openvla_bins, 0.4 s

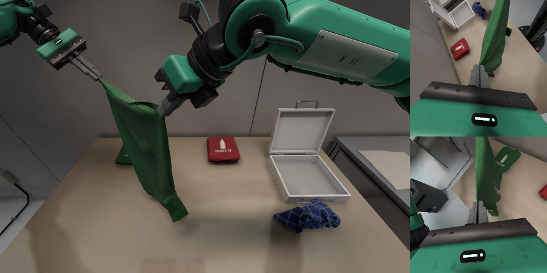R -81 -54 326, -64 43 63, 56 -29 77, 2. L -341 -190 499, 66 62 43, -51 78 -35, 2. Base. Head 0 38. Camera 1498, 0 -79 -62

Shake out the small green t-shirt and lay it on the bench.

76 142 113 103 143 155 0 112 121 139 153 151 147 0 128 128 128 128 128
